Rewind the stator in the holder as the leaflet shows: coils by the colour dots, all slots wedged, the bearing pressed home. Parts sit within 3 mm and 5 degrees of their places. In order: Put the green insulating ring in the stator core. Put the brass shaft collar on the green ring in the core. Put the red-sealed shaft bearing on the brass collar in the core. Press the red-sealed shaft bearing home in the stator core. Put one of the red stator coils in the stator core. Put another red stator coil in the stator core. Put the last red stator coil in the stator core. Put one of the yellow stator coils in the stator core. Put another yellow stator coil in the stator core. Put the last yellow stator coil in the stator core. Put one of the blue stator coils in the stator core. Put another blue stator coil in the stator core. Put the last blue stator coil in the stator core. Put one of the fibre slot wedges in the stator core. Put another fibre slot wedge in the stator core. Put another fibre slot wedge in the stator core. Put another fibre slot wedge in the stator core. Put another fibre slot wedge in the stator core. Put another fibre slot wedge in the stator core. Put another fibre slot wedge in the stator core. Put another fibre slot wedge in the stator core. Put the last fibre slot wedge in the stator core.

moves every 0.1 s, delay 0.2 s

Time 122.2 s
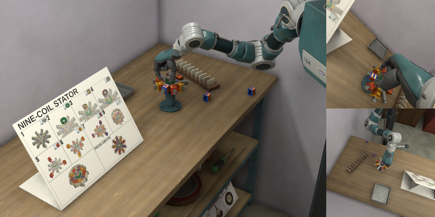C534 R493723642501600503413499548020t516522624i515571626m506544566r490542559l478540554e587708654

R532487537494504503500m500500502r500500502
R539507528494504504500m500500502r500500502l500500502
R542523517494504504500
R543534509494504503500m500500502r500499501
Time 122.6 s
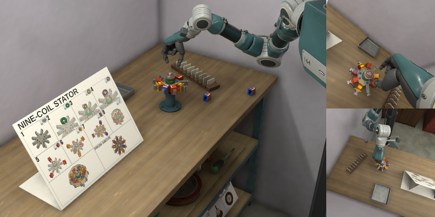C534 R502714657497600494415500553021t515522624i515572626m507544572r490541564l479539558e597707657

R541537504494504504500r500499501
R540540503494505504500
R539539502494505504500e551500467
R537539502494504504500e551487482
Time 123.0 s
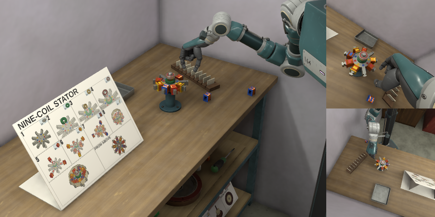C534 R520726662490599486418500558021t515522624i515572626m507544574r490540565l479539560e620713645

R533537502495503503500e549475498
R524531502496502502500e535475506
R513523500e520482508
R505514499499501501500e508491506
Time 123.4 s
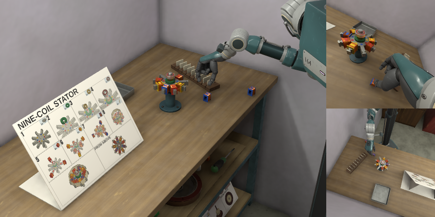C534 R535742663484596479422501562021t515522624i515572626m507544574r490540566l479539560e641709636

hold
hold
hold
hold
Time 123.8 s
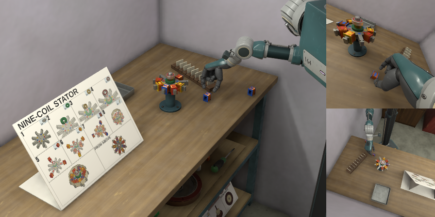C534 R538749664482596477422501563021t515522624i515572626m507544574r490540566l479539560e647704638

hold
R498500498
R497500498
hold
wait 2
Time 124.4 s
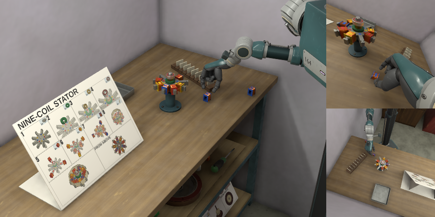C534 R538749663482596477422501563021t515522624i515572626m507544574r490540566l479539560e646704638

R500507499
R500514500t500502500i500496500
R500516499t500505500i500494500
R500513499i500493500
Rt500504500i500493500
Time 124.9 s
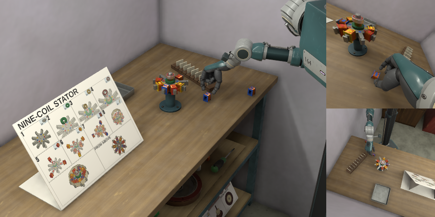C534 R538752663482596477422501563020t515522624i515571626m507544574r490540566l479539560e646705637

R500502499t499504500i500493500
Rt500504500i501493499
Rt500502499i501495498
Rt501508498i502491497m500500498r500500499l500500498
